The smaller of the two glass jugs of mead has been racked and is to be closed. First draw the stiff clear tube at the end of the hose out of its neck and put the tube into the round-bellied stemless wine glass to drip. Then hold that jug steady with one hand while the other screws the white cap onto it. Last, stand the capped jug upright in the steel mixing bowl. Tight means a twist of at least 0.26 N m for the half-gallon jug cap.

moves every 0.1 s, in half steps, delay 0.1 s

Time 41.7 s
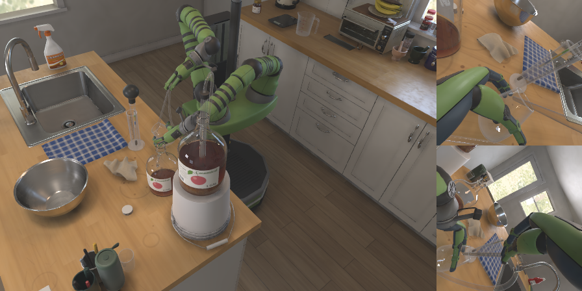C543 R454705558443582505453473416000t515535646i522542641m509554645e464670668 L442759545448549570559460571082t516511643i522416644m506413643e547702595

R494476490505498485500 L520494492501502540500
R496472489505498485500 L520498492501500545500
R497474488505496485500 L520500492499500548500
R497478488505496485500t503538492i496485491m496478491 L520502492499500548500
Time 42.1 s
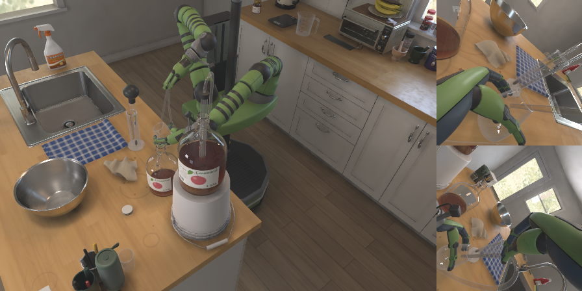C543 R453703556450586506452478415000t515535646i522542641m509554646e462670666 L445758544439537571566474570082t515511643i523416644m507413643e558705589

R497482488506498487500t503539491 L520504492501500545500
R497488488504498488500t503535493i496488493m496479491 L521508494500500543500
R498492490504498488500t502528495i496492495m496481492 L519512495501500540500t500488503
R499498492503498490500t502520497i498494497m497483494 L515514494501500534500
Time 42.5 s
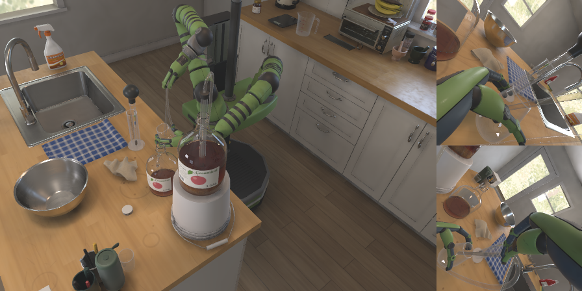C543 R453701554456589508452484414000t514534646i521542641m507553646e460668663 L447757542433522571571491570081t516510643i523416644m507413643e567714584

R500500494503498492500t503525496i499491495m499482493 L511512496500500528500
Rt503524497i498493496 L507510497501498519500
R499500498t503526497 L506508500501500513500
R500498500501500497500t503530495i497491495m498481492
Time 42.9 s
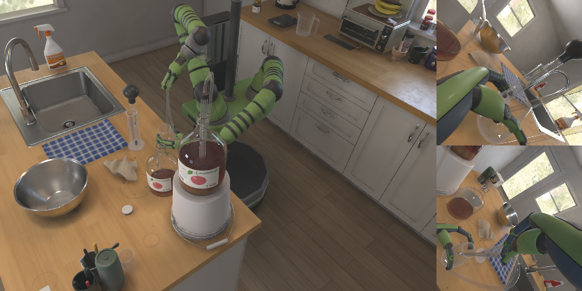C543 R453701553458591508453486413000t514533646i522542641m507552646e459668662 L449758541430513570571499571081t517510643i523415644m507413643e571721581

hold
L501506502501500502500
Rt504532495i498490494
Rt504536493i497487493m500480491
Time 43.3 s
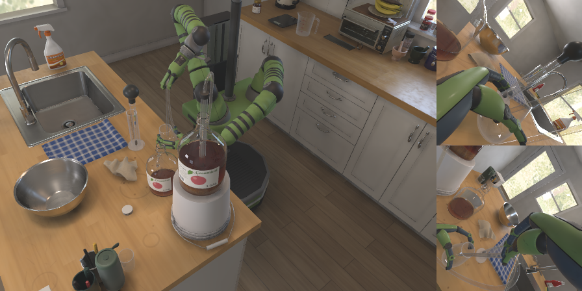C543 R453701553459591509452487413000t513533646i522541641m505552646e459668662 L449758541430512570571500570081t518510643i523415644m507413643e572722581

Rt504532495i497490495m500481492
Rt505536493i496489494m501480491
Rt505541491i495487492m501479490
R503500503t504540492i495487492
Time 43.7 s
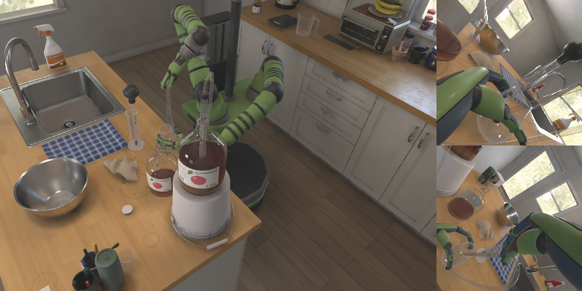C543 R453701553459591509452487413000t515533646i524540641m508552646e459668662 L449758541430511570571500571081t518510643i523415644m507413643e572722581

Rt503533494i495491495m497480492
Rt504537493i494490494m498479491
Rt505541491i494487492m499477490
Rt506542490i496483490
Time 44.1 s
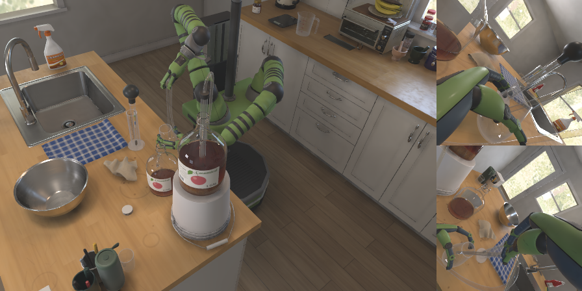C543 R453701553459591509452487413000t511535646i519541641m502551646e459668662 L449758541430511570571500571081t518510643i523415644m507413643e572722581

Rt506539491i498484490
Rt503540490i495486491
Rt504543490i495485491
Rt504543490m495477489
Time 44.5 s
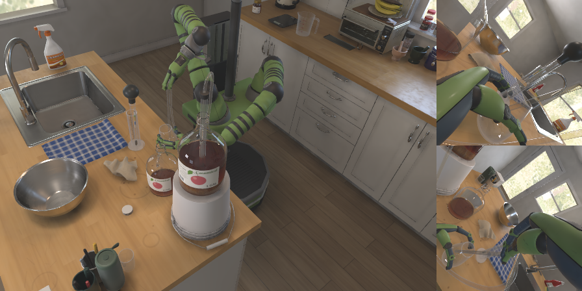C543 R453701553459591509452487413000t515534646i522540641m510551647e459668662 L449758541430511570571500571081t518510643i523415644m507413643e572722581

hold
Ri495484490
hold
hold
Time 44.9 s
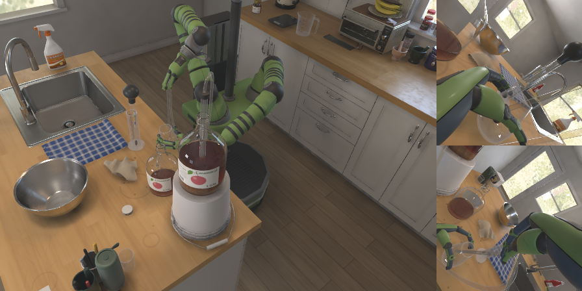C543 R453701553459591509452487413000t515535646i522540641m510552647e459668662 L449758541430511570571500571081t518510643i523415644m507413643e572722581

hold
hold
hold
R504508505498500501500 L498502501498500501500
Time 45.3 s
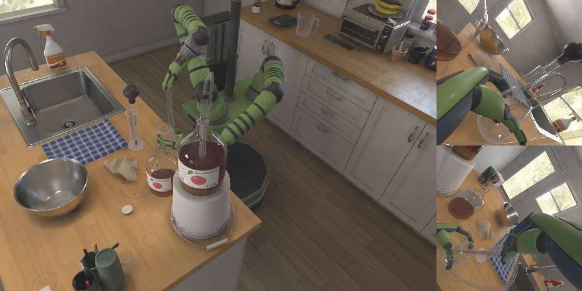C543 R453701553459591509452487413000t515535646i522540641m509552647e459668662 L449758541430511570571500571081t518510643i523415644m507413643e572722581

R506518509496500501500 L500498500497500503500
R505526513494500502500 L503498501493500509500
R506528515493500505500 L503498503491500514500
R507528517493502505500 L506500504488500518500
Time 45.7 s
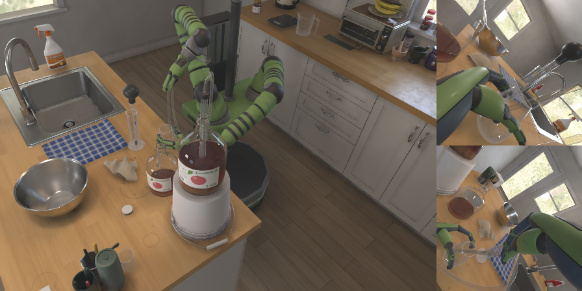C543 R453704554458590507452484413000t515535646i522540641m509552647e460669664 L449758541429511570571505571081t516510643i523415644m507413643e573724580

R507528517493502505500 L505500507488500518500
R507528517493502505500 L504502505490500513500
R507528517493502505500 L504504505493500509500
R507528517493502505500
